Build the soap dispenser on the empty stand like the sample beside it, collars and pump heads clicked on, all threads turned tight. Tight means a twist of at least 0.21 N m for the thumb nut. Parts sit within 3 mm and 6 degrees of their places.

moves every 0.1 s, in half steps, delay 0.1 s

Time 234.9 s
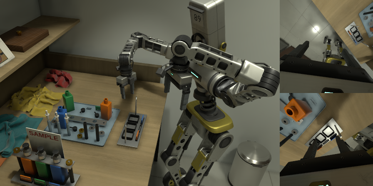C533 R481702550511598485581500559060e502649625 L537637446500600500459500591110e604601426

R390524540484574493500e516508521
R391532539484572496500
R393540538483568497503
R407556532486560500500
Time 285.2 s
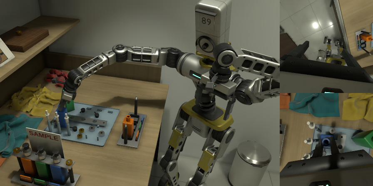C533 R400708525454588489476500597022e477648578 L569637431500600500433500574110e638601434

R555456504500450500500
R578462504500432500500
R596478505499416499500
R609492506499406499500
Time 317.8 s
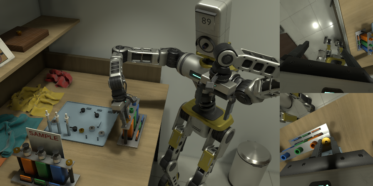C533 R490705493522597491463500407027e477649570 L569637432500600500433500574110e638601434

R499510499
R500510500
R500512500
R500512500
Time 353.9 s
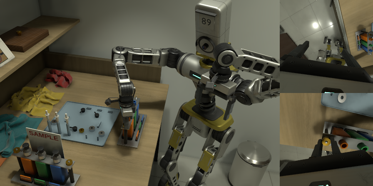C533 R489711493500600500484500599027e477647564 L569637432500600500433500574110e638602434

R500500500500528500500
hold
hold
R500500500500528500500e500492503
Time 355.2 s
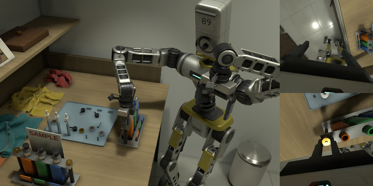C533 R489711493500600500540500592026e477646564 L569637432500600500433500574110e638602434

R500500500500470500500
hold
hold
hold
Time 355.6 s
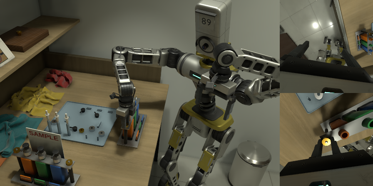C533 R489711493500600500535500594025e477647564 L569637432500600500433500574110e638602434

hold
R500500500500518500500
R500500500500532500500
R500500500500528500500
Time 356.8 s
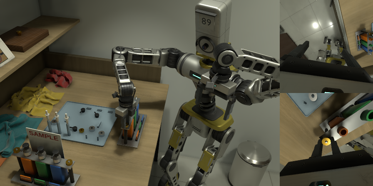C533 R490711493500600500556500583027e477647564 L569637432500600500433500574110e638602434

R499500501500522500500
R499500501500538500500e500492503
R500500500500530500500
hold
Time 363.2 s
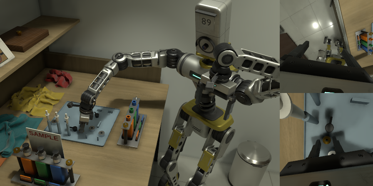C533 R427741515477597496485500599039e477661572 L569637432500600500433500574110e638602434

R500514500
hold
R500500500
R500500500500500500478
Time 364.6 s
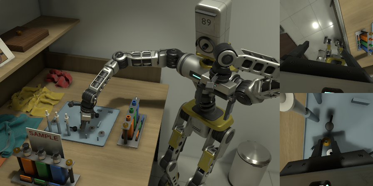C533 R431734516477597492468500595027e477658578 L569637432500600500433500574110e638602434

R551452522500432500500e510470572
R564458529500418500500
R572464535500408500500
R577466536501402499500
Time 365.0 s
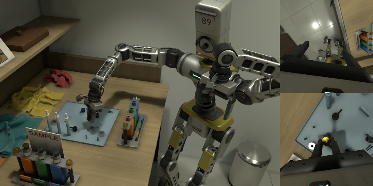C533 R445725523486597480418500557027e481653596 L569637432500600500433500574110e638601434

R578468535501400499500
R577468536500400500500
R577466539500402500500
R578466540500402497500
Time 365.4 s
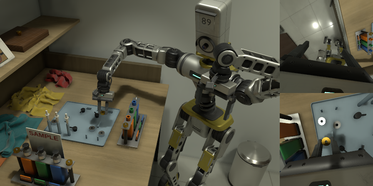C533 R460718530500597475400499494027e488652609 L569637432500600500433500574110e638601434

R578468540501400499500
R578468540501400499500
R578466543501400499500
R577468545501402499500
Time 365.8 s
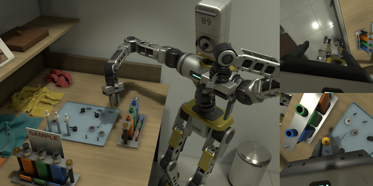C533 R479710540518597484438499421027e493652616 L569637432500600500433500574110e638601434

R574468545501402499500
R572470543501402499500
R570474543501404499500
R561480541501416499500
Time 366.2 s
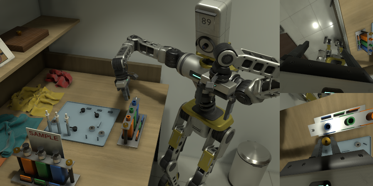C533 R493704549524597499498499400027e496651620 L569637432500600500433500574110e638601434

R550488532501430499500
R537498522501448499500
R523504514500468500500
R510506507500484500500
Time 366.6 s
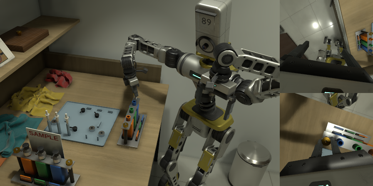C533 R502703554522597509538500407027e497651621 L569637432500600500433500574110e638601434

R503506503
hold
R500502500
hold
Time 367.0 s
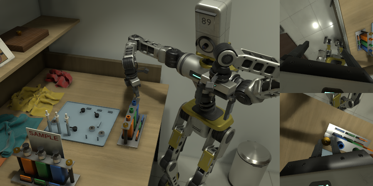C533 R502704555522597509540500408027e497651621 L569637432500600500433500574110e638601434

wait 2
R499502499
R499506499
R499508499
R499510499
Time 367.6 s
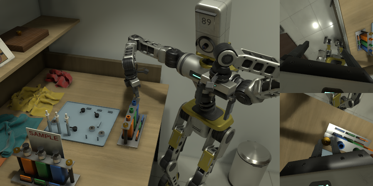C533 R502706554522597509540500408027e497652621 L569637432500600500433500574110e638601434

R500512500
R500512500
R500510500
R500510500
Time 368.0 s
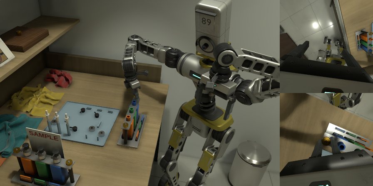C533 R502708554522597509540500408027e497652621 L569637432500600500433500574110e638601434

R500510500
R500510500
R500508500
hold
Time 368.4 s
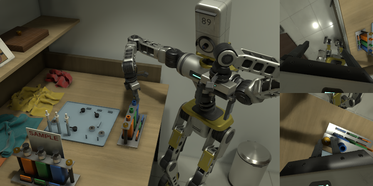C533 R502710554522597510540500408027e497652621 L569637432500600500433500574110e638601434

hold
R500500500
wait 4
R500500500500500500510
R500500500500500500509
hold
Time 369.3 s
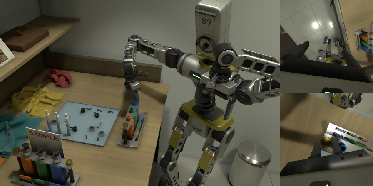C533 R502710554522597510540500408036e497652621 L569637432500600500433500574110e638601434

hold
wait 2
R499502499494500511500
R499506499489500523500
R500504500487500527500
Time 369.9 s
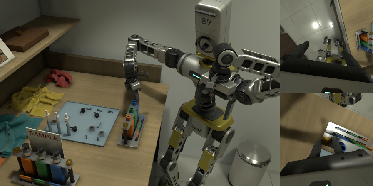C533 R501711554514599506540500408036e499652623 L569637432500600500433500574110e638601434

R497502500490500521500
R497500500496500510500
R500500500
hold
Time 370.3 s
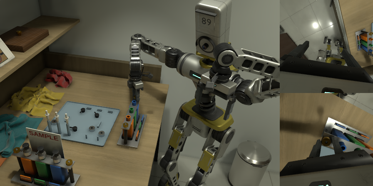C533 R501711554504600501540500408036e501652625 L569637432500600500433500574110e638601434

hold
R500500500501544501481
R500500500504586501500
R500500500504602501500
R500500500504604501500
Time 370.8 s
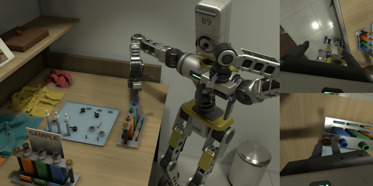C533 R501711554504600501499501400027e502651626 L569637432500600500433500574110e638601434

R500500497504604501500
R500500497504604501500
R500500497506604500500
R500500497506602500500
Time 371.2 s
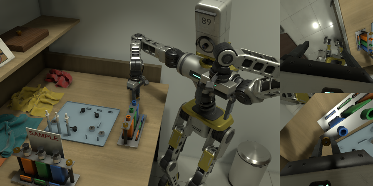C533 R501711555504600500429503430027e502651626 L569636432500600500433500574110e638601434

R499500496506602500500
R499500496506604500500
R499500496506604500500
R497500494503604500500
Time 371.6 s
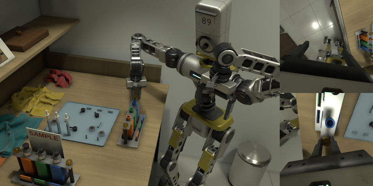C533 R502711555504600502400504501027e502651626 L569636432500600500433500574110e638601434

R496500496503604500500
R496500496504604501500
R496500496504604501500
R496500496503604503500
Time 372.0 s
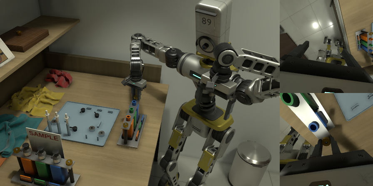C533 R502711555505600502437502577027e501651626 L569637432500600500433500574110e638601434

R494500497504604504500
R494500497504604504500
R494498497504604504500
R494498497506604503500e497508497 Le500500500
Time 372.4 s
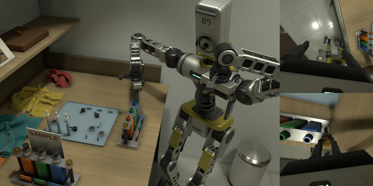C533 R502711554505600501500499600027e502650626 L569637432500600500433500574110e638601434

R494498500506604503500
R494498500506602503500
R494498500507604501500
R496498499507598501500
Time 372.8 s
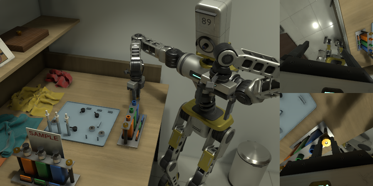C533 R502711554504600500570497571026e502651626 L569637432500600500433500574110e638601434

R496498499504560501500
R497498497503520500500
hold
R497498497500500500500
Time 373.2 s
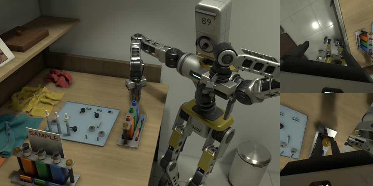C533 R502711555504600501592496540025e502651626 L569636432500600500433500574110e638601434

hold
hold
R500500500500500500500
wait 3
R497498497499452499511
R497498497496404499500
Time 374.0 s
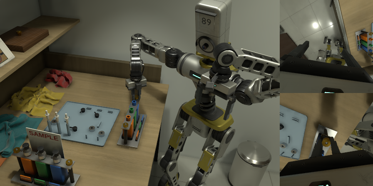C533 R502711555504600501590496544025e502651626 L569637432500600500433500574110e638601434

R499498499496388499500
R500500500496388499500
R500500500496388499500
R500500500496388499500
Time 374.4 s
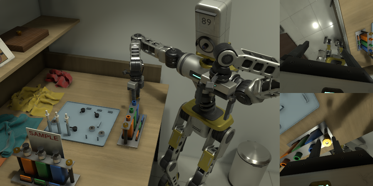C533 R501711554504600501517498599036e501651625 L569637432500600500433500574110e638601434

R500500500496388499500
R500500500496388499500
R500500500496388499500
R500500500496388499500
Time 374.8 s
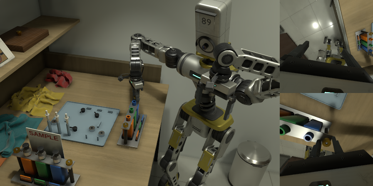C533 R501711554504600501446501584036e501651625 L569637432500600500433500574110e638601434

R500500500496388499500
R500500500496388499500
R500500500496386499500
R500500500496386499500
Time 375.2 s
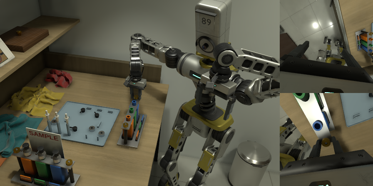C533 R501711554504600502400504504036e501651625 L569637432500600500433500574110e638601434

R500500500494388497500
R500500500494388497500
R500500500496388499500
R500500500496388499500
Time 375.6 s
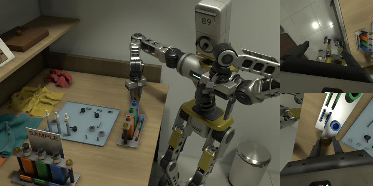C533 R501711554504600501431504427036e501650625 L569637432500600500433500574110e638601434

R500500500496388499500e500508500 Le500500500
R500500500496388499500
R499498499496388499500
R501500501496388499500
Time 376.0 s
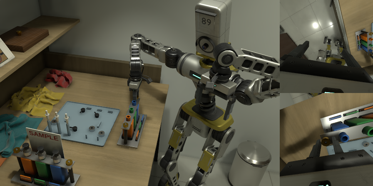C533 R501711554504600501509501400036e501651625 L569637432500600500433500574110e638601434

R500500500496388499500
R500500500496388499500
R500500500496388499500
R500500500496396499500
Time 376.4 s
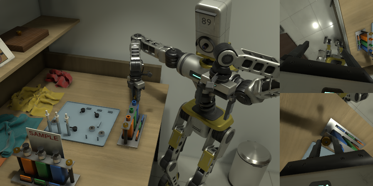C533 R501711554504600501574498432036e501651625 L569637432500600500433500574110e638601434

R500500500499434499500
hold
R500500500500496500500
hold
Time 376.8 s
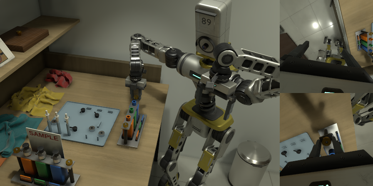C533 R501711554504600502594497467036e501651625 L569637432500600500433500574110e638601434

hold
R500500500501546501481
R500500500503588503500
R500500500504602501500
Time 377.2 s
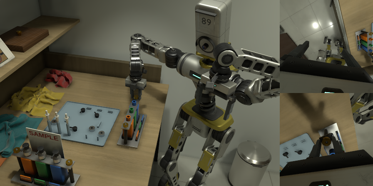C533 R501711554504600501579498438026e501651625 L569637432500600500433500574110e638601434

R499500501504604501500
R499500501504604501500
R500500500504604501500
R500500500504604501500
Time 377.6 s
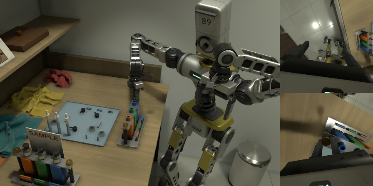C533 R501711554504600501512501401026e502651626 L569637432500600500433500574110e638601434

R500500500504604501500
R499500499504604501500
R500500497506604500500
R500500497506606500500
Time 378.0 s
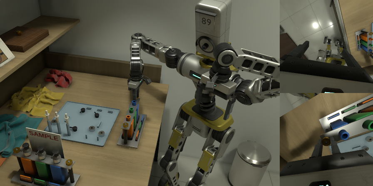C533 R501711555504600501446503416026e502650626 L569636432500600500433500574110e638601434

R499500499504606501500
R497500497504604501500
R497500497504604501500
R497500497504604501500e497508497
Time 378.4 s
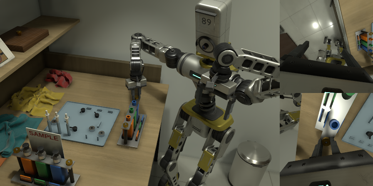C533 R502711555504600501402504479025e502650626 L569636432500600500433500574110e638601434

R497500497504604501500
R497500497504604501500
R497500497504604501500
R496500496506604503500
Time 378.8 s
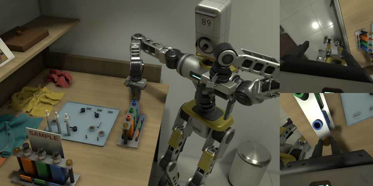C533 R502711555505600501422503562025e502651626 L569636432500600500433500574110e638602434

R494500497506604503500
R494500497504604504500
R494500497504606504500
R496498499506606503500
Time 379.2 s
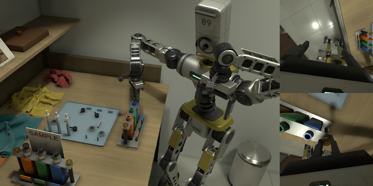C533 R502711554505600501479500598025e502651626 L569636432500600500433500574110e638602434

R496498499506604503500
R496498499506604503500
R496498499507604501500
R496498499507604501500
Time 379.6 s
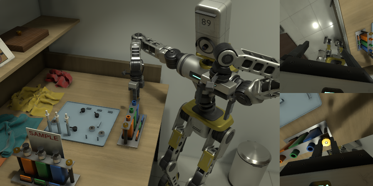C533 R502711554504600500563497578025e502650626 L569636432500600500433500574110e638602434

R496498499507598501500
R496498499506560500500
R497498500503522500500
hold
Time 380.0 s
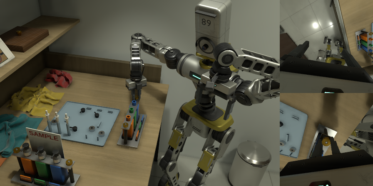C533 R502711554504600501591496541025e502650626 L569636432500600500433500574110e638602434

hold
R496498499499452499511
R496498499499404499500
R499500501497386497500
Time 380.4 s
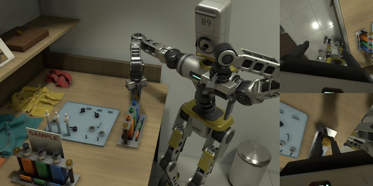C533 R501711554504600501579497561036e501651625 L569637432500600500433500574110e638602434

R501500501496388499500
R500500500496388499500
R500500500496388499500
R500500500496388499500
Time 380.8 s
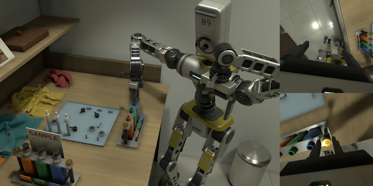C533 R501711554504600501506498600036e501650625 L569637432500600500433500574110e638602434

R500500500496388499500
R500500500496388499500
R500500500496388499500
R500500500496388499500
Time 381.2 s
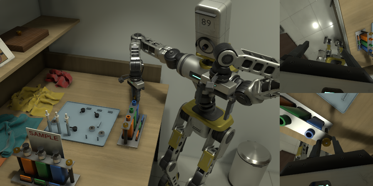C533 R501711554504600502422502563036e501650625 L569637432500600500433500574110e638602434

R500500500496388499500
R500500500496388499500
R500500500494388497500
R500500500494388497500
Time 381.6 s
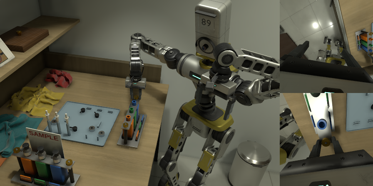C533 R501711554504600502400504494036e501650625 L569637432500600500433500574110e638602434

R500500500496388499500
R500500500496388499500
R500500500496386499500
R500500500496388499500
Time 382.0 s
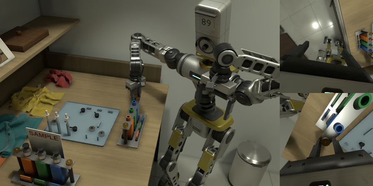C533 R501711554504600501448503415036e501650625 L569637432500600500433500574110e638602434

R500500500496388499500
R500500500496388499500
R500500500496388499500e500504503
R500500500496388499500
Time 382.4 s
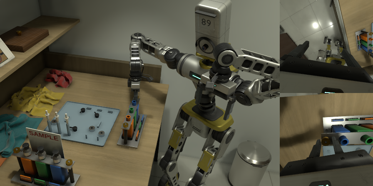C533 R501711554504600501530500405036e501650625 L569637432500600500433500574110e638602434

R500500500496388499500
R500500500496388499500
R500500500496396499500
R499500501499434499500
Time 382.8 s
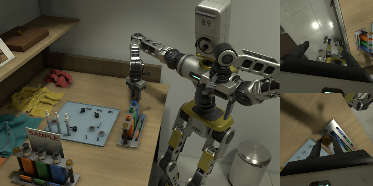C533 R501711554504600501590497457036e501650625 L569637432500600500433500574110e638602434

R499500501500476500500
R500500500
hold
R500500500500508500481
